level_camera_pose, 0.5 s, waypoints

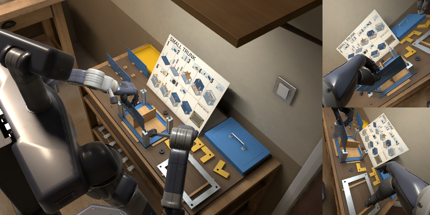R 74 1005 671, 0 100 0, 24 0 97, 96, tips 15 -12 123, 21 106 124, 4 106 125, -13 107 122, -28 104 102. L -131 1023 895, 7 100 3, -87 7 -50, 0, tips 15 -40 125, 23 -54 125, 7 -52 126, -10 -42 58, -22 -41 53. Base. Camera 1222, 0 76 65, 100 0 0
R518751418500600500524500597096t500500500i500500500m500500500r500500500l500500500 L467756474507600503413507450000t500500500i500500500m500500500r500500500l500500500 B500500500

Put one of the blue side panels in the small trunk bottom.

L467765474506600502413506450000t499493498i499503499m500505497r500500499l501500500
